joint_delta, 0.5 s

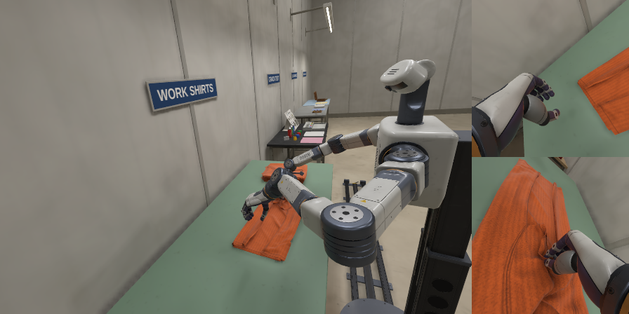R joints 62 38 -90 52 129 -48 -84, 618 -250 34, 2 5 -100, 31 95 5, 0, tips 15 42 124, 21 51 126, 3 50 126, -12 47 122, -28 49 109. L joints 82 72 -89 123 47 -63 65, 528 298 273, 9 0 -100, -99 -5 -9, 30, tips 15 -24 124, 21 -69 125, 4 -69 126, -13 -70 121, -28 -72 109. Torso joints 800. Base. Camera 175 948 795, 51 -79 -33, -86 -51 -11

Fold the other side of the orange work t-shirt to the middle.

R520503489517482511545500t504531483i498480491m503488493r500500500l500500500 L500500500500500500500499t500500500i500500500m500500500r500500500l500500500 B500500500
